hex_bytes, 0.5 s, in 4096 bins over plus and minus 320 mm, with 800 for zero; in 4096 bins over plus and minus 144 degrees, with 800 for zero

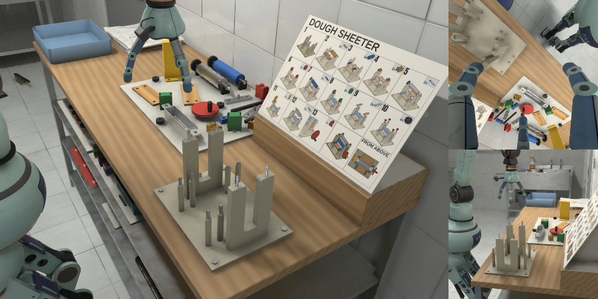R -123 366 836, -1 100 -1, -67 0 74, 142, tips 0 -80 147, 69 40 147, -69 40 147. Base. Camera 660, 1 56 83, 100 -2 0

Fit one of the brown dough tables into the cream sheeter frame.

6289A992680380574F1358008097F38068007EE7FA8007EE800800800
